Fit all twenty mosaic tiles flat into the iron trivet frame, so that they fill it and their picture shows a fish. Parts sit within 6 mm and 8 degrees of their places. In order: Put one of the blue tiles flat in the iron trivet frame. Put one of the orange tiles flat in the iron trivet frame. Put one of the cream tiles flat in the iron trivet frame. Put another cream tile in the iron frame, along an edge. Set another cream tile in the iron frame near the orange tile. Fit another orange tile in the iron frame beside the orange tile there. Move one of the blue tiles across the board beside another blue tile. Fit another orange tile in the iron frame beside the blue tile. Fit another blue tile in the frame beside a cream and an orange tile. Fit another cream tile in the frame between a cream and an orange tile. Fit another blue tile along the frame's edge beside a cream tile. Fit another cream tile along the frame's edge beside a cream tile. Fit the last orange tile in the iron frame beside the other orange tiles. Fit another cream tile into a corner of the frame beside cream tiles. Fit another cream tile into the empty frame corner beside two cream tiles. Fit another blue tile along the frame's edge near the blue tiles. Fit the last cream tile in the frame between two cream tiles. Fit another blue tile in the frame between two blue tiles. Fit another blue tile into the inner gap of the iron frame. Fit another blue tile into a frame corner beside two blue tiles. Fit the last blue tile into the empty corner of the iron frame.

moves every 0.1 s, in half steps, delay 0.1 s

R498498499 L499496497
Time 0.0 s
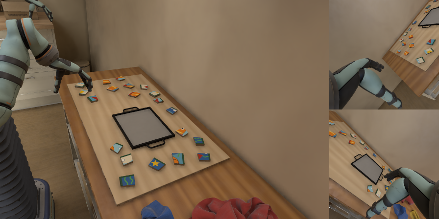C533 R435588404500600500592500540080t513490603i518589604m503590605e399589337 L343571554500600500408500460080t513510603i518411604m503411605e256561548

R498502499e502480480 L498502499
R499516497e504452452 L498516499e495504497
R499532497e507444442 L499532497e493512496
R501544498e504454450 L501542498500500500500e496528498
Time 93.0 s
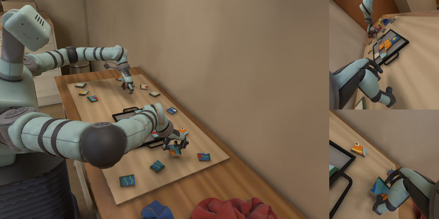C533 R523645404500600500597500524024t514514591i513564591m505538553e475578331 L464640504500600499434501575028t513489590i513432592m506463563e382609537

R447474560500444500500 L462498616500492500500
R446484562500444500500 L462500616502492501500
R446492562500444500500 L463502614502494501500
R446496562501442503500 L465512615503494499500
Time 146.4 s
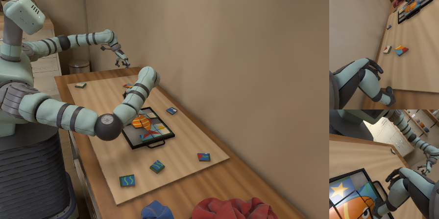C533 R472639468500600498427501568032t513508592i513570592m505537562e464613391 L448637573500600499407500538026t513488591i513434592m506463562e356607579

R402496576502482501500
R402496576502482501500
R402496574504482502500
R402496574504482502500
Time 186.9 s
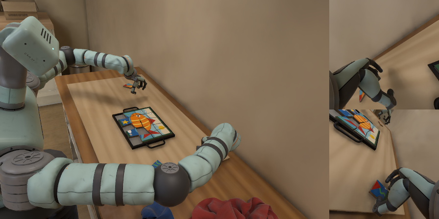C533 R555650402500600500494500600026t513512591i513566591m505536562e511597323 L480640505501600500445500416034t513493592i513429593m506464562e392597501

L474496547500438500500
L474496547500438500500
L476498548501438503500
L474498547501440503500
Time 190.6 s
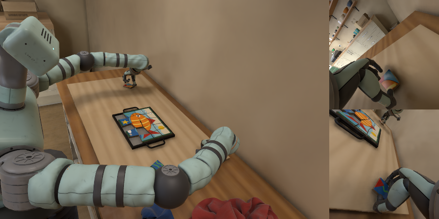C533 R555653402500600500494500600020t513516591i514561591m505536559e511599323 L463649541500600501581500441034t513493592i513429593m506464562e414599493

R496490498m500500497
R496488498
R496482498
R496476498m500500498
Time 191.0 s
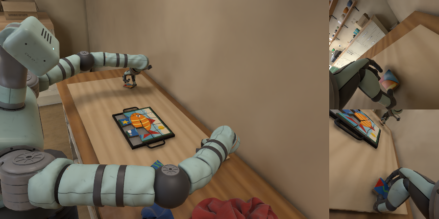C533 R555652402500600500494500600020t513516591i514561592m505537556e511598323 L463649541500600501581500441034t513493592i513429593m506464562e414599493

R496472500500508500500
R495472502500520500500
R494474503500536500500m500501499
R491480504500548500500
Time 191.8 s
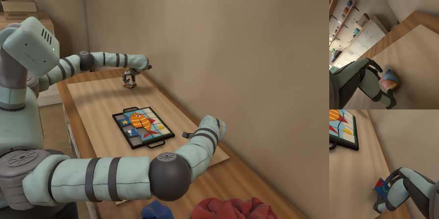C533 R553645404500600499541501591020t513516591i514561592m505537553e509584319 L463649541500600501581501441034t513493592i513429593m506464562e414599493

R489496508500560500500
R489496508500560500500
R489496508500560500500
R490496506500560500500
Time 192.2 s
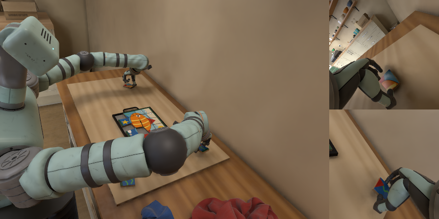C533 R551645406500600500577500564020t513516591i514561592m505537553e506573326 L463649541500600501581500441034t513493592i513429593m506464562e414599493

R490496506500560500500
R489496508500560500500e482484566
R487496507500558500500e488498564
R489496508500560500500e491510559
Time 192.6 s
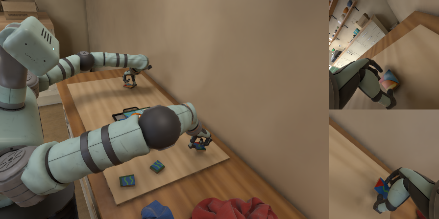C533 R549644407500600500597500524020t513516591i514561592m505537553e502567338 L463649541500600501581500441034t513493592i513429593m506464562e414599493

R489498508500560500500
R489498508500558500500
R490496506501558498500e483516564
R487496507501560498500e489528558
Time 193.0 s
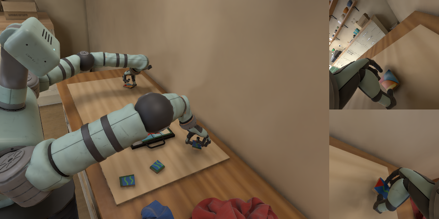C533 R547645409500600500598500479020t513516591i514561592m505537553e499568350 L463649541500600501581500441034t513493592i513429593m506464562e414599493

R488498505500560500500
R491500504499558502500
R492496507500556500500
R490498506500552500500e489552546
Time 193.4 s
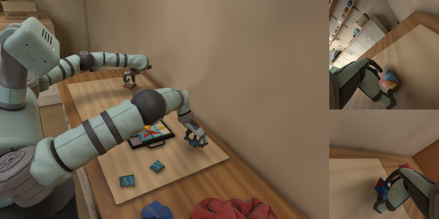C533 R545645411500600500578500438020t513516591i514561592m505537553e496573362 L463649541500600501581500441034t513493592i513429593m506464562e414599493

R492506502500538500500
R496512498500524500500
R496508498
hold
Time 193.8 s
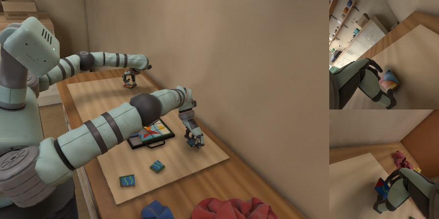C533 R544646413499600500556500417020t513516591i514561592m505537553e494581370 L463649541500600501581500441034t513493592i513429593m506464562e414599493

hold
hold
hold
R498496495
R499496493
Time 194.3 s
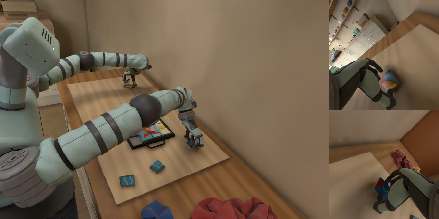C533 R544647413500600500555500417020t513516591i514561592m505537553e494581370 L463649541500600500581500441034t513493592i513429593m506464562e414599493

hold
hold
hold
R498508495
R498518495
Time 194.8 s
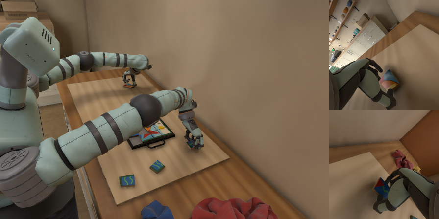C533 R544647412500600500556500417020t513516591i514561592m505537553e494581370 L463649541500600500581500441034t513493592i513429593m506464562e414599493

R499522497
R499520497
R497514496
R497508496t500504499i501494498
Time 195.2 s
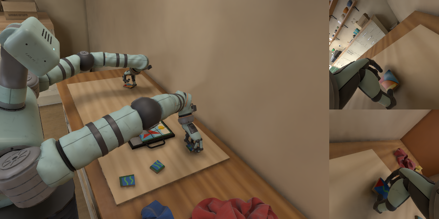C533 R544652412499600500556500417020t513516591i514561592m505537553e494584370 L463649541500600500581500441034t513493592i513429593m506464562e414599493

Rt500501500i500498500
Rt500499500i500501500
Rt500498500i500501500
Rt500498500i500502500
Rt500498500
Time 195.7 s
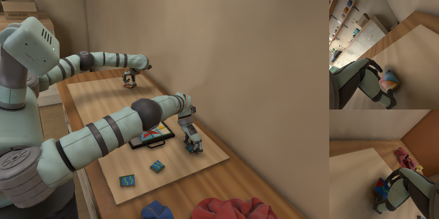C533 R544653412500600500556500417022t513515591i514563592m505537553e494585370 L463649541500600500581500441034t513493592i513429593m506464562e414599493

R497496496
R497486496i500501500
R498476495m500499504
R498480495t500501500m500499506
Rm500499506
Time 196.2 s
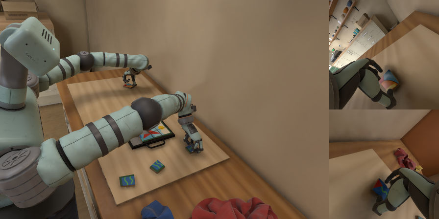C533 R544651412500600500556500417025t513513591i514564592m505537554e494583370 L463649541500600500581500441034t513493592i513429593m506464562e414599493

Rm500500505
Rm500500504
R497496496t500498500i500503500
R497486496500492500500t499494501i499506501
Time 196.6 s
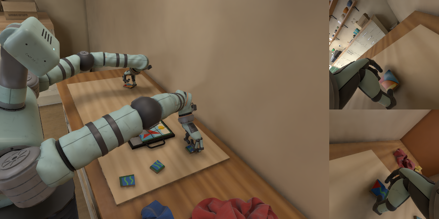C533 R544650412500600500556500417023t513514591i514564592m505536561e494583370 L463649541500600500581500441034t513493592i513429593m506464562e414599493

R497474496500480500500
R497468496500464500500
R497470496500450500500
R497478496500442500500
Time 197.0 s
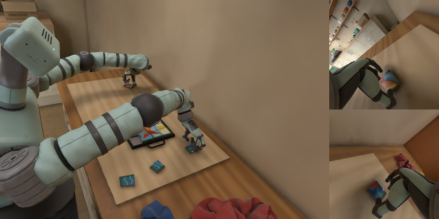C533 R544646412500600500568500427032t513509592i513570593m505536562e495577366 L463649541500600500581500441034t513493592i513429593m506464562e414599493

R499488497500440500500
R498494499503438499500
R498496499502438501500
R497496496500440500500
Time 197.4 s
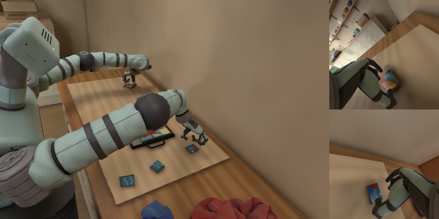C533 R544644413500600500594500465032t512508592i513570593m505536562e500571354 L463649541500600500581500441034t513493592i513429593m506464562e414599493

R498498495500440500500e520506451
R499500497502440501500
R499502497502440501500
R499510497500442500500
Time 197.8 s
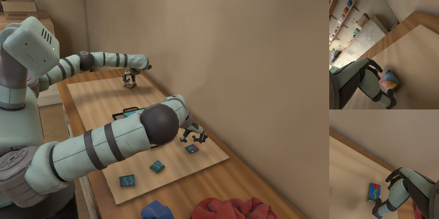C533 R544644413500600500599500511032t512508592i513570593m505536562e504572341 L463649541500600500581500441034t513493592i513429593m506464562e414599493

R497520496500446500500
R497522496502460501500
R499518497502476501500
R498508499500488500500
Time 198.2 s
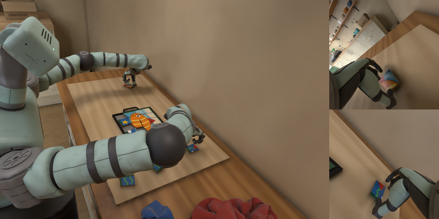C533 R544648412500600500588500548032t512508592i513570593m505536562e507577332 L463649541500600501581500441034t513493592i513429593m506464562e414599493

R498500499
hold
hold
hold
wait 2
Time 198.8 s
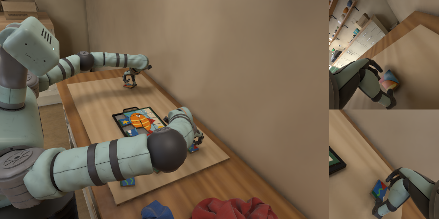C533 R544649412500600500585500553032t512508592i513570593m505536562e508579331 L463649541500600501581500441034t513493592i513429593m506464562e414599493

R497498501
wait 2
R497496496
hold
R499500497
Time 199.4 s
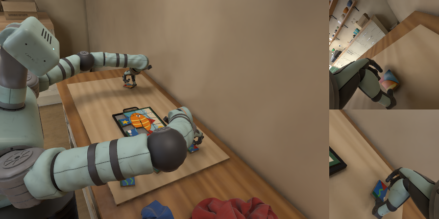C533 R543649413500600500585500553032t512508592i513570593m505536562e508579331 L463649541500600501581500441034t513493592i513429593m506464562e414599493

R499506497
R499508497
R499508497
R498504499
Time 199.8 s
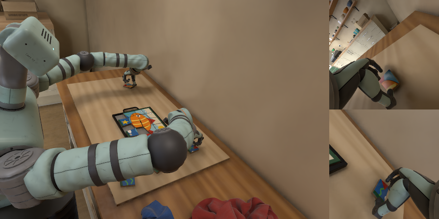C533 R544651413500600500585500553032t512508592i513570593m505536562e508580331 L463649541500600501581500441034t513493592i513429593m506464562e414599493

R498500499
hold
hold
Rt501505499i501496499
hold
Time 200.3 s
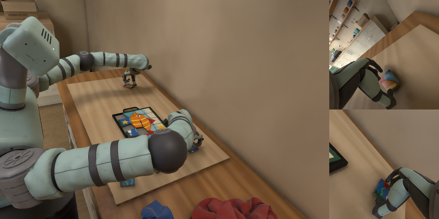C533 R544652413500600500585500553032t512508592i513570593m505536562e508580332 L463649541500600501581500441034t513493592i513429593m506464562e414599493

hold
Rt500504499i500496499
Rt500501499i500498499
Rt500504499i500496499m500500499
Rt500505499i501495498m500500497
Rt500506499i501494498
R497494496i501493498m500500497
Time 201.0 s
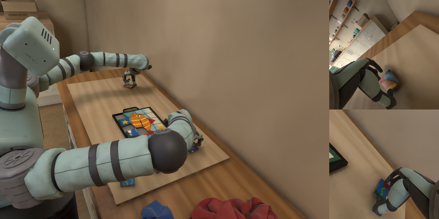C533 R544652413500600500585500553026t513512591i513567591m505536561e508580332 L463649541500600501581500441034t513493592i513429593m506464562e414599493

Rt500507499m500500497
hold
R498496499
R498494499m500500497
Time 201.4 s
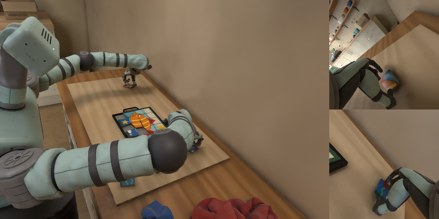C533 R544652412500600500585500553026t513513591i513567591m505536558e508580331 L463649541500600501581500441034t513493592i513429593m506464562e414599493

R498492499
R499490497
R499486497m500501498
R490480501
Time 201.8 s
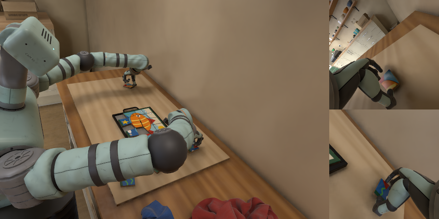C533 R544651413500600500585500553026t513513591i513567591m505536555e508580331 L463649541500600501581500441034t513493592i513429593m506464562e414599493

R477474505
R454472514
R428470523500498500500e489472524
R411472529e484468530
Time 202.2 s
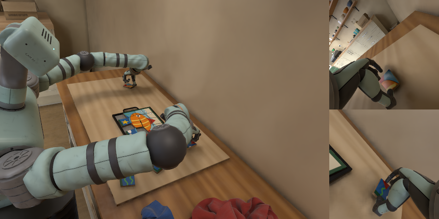C533 R539646414500600500585500553027t513513591i513567591m505537553e507576332 L463649541500600501581500441034t513493592i513429593m506464562e414599493

R406474531500498500500e484474537
R405482532e481474542
R405490532501498503500
R406496531
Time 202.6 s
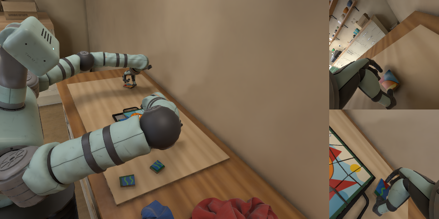C533 R519641422501600500584499554027t513513591i513567591m505537553e503569339 L463649541500600500581500441034t513493592i513429593m506464562e414599493

R405498532500498500500
R405498532500496500500
R405496532
R406500531
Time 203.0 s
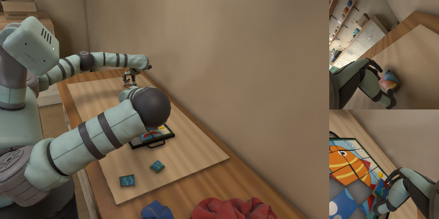C533 R498641429500600500583500555027t513513591i513567591m505537553e497564351 L463649541500600500581500441034t513493592i513429593m506464562e414599493

R409506528500498500500
R427512522
R451514514
R473512508
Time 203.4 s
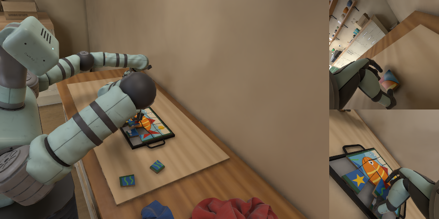C533 R479643436501600500583500556027t513513591i513567591m505537553e489562364 L463649541500600500581500441034t513493592i513429593m506464562e415599493

R490504501
hold
hold
hold
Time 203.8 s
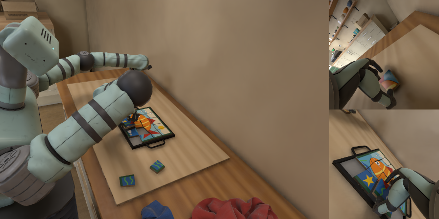C533 R475645437500600500583500556027t513513591i513567591m505537553e487563367 L463649541500600500581500441034t513493592i513429593m506464562e415599493

R499502497503498504500
R499508497504498505500
R500508496
R499504497502500501500
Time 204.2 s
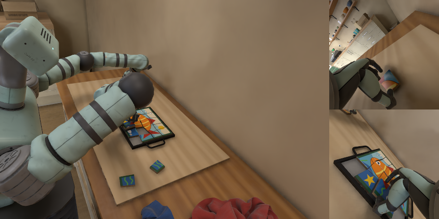C533 R475646437498600501582501557027t513513591i513567591m505537553e488565367 L463649541500600500581500441034t513493592i513429593m506464562e415599493

R499502497 L497502496
R499504497 L497508496
R499506497 L497508496
R499504497 L498506495
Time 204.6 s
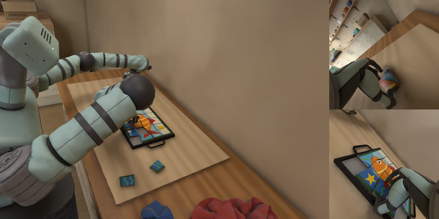C533 R475648437498600502582501557027t513513591i513567591m505537553e489566367 L463651541500600500581500441034t513493592i513429593m506464562e415599493

hold
hold
Lt500498499i500503498
Lt500494498i500505498
R499498497
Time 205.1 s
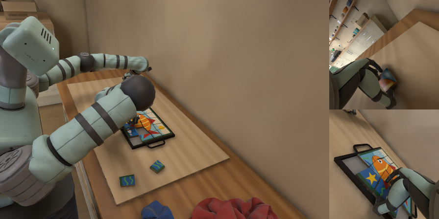C533 R475649437498600502582501557027t513513591i513567591m505537553e489566367 L463652541500600500581500441033t513492592i513429593m506464562e415600493

L497496496i500504500
Li500501500
Lt500496499i500504499m500500499
Li501504499m500500497
Lt501495499i501505499
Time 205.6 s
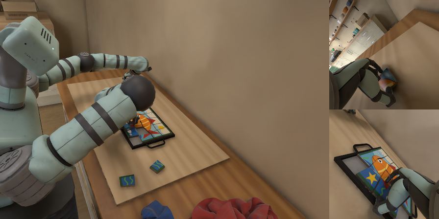C533 R475649437498600502582501557027t513513591i513567591m505537553e489566367 L463652541500600501581500441027t513488591i513432592m506464562e415600493

Lm500500497
Lt501494499i501506498m500500497
Lt500494499i501507498
Rt500505499i500495499m500500499
Rt500502500i500498500m500500499 Lt500493499m500500497
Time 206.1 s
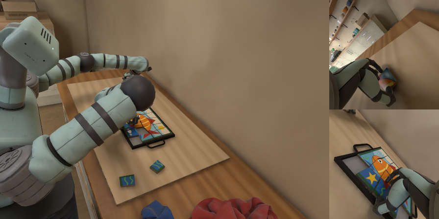C533 R475649437498600502582501557027t513513591i513567591m505537553e489566367 L463652541500600500581500441027t513488591i513432591m506463557e415600493

Rt500499500i500501500m500500501
R499490497t500498500i500502500m500500501
R500482496 L497494496m500499498
R511476488i500501500m500499503
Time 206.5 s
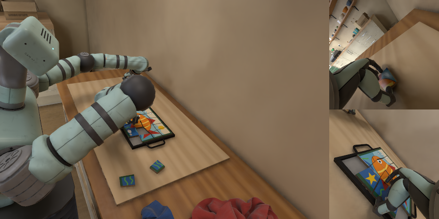C533 R475648437498600502582501557028t513511591i513568591m505537554e489566367 L463652541500600500581500441027t513488591i513432591m506463555e415600493

R524472477m500500505 L497494496500500500500
R545470459m500500505
R565470444m500500505 L498492495
R576470436498500499500m500500504
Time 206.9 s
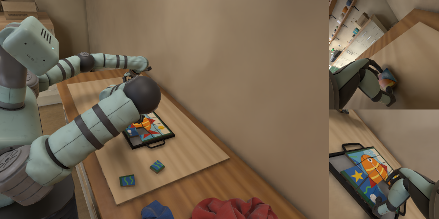C533 R483642431498600502582500557029t513511591i513568591m505537558e492563359 L463652541500600500581500441028t513488591i513432591m506462553e415600493

R577470435 L498490495
R577472435e526500411 L497486496
R577472435m500500501e518502412 L498482495500502500500
R577470435 L498476487500508500500
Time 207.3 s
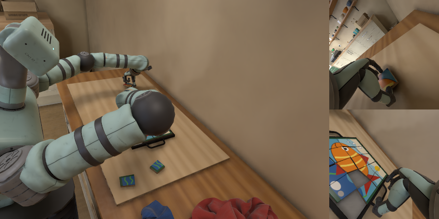C533 R500637417498600502582501557029t513511591i513568591m505537562e499562339 L463650541500600500580500441028t513488591i513432591m506462553e415599493

R577470435 L501470478500518500500
R577470435499500497500 L508468461500536500500
R577470435 L511468447500550500500
R577472435498500499500 L512468440500556500500
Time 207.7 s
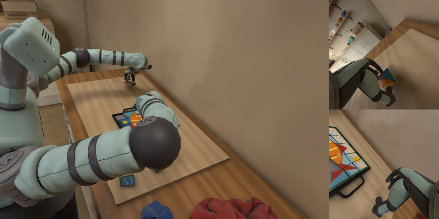C533 R518631403499600502582500557029t513511591i513568591m505537562e501564319 L464645535500600501567501425028t513488591i513432591m506462553e409596495

R576474436 L513470439498558499500
R577484437 L515480440498558499500
R577494437e495516459 L515490440500558500500
R577498435499500497500 L515496440499558502500
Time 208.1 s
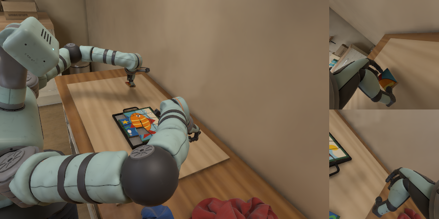C533 R535627389498600501582501557029t513511591i513568591m505537562e500568304 L468640522500600501528501404028t513488591i513432591m506462553e399593499

R576496436 L512496440497558501500
R576498436 L512496440498558499500
R576496436 L515496440498558499500
R572492439 L515498440498558499500
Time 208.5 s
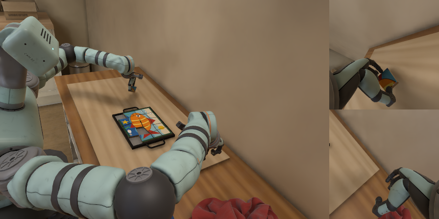C533 R553627375499600501582500558029t513511591i513568591m505537562e499572296 L471640509500600501484501401028t513488591i513432591m506462553e393594500

R567490443 L514498441500558500500
R548490458 L514496441500558500500
R528492474499500497500 L514498441497560501500
R511492488 L514498441497560501500
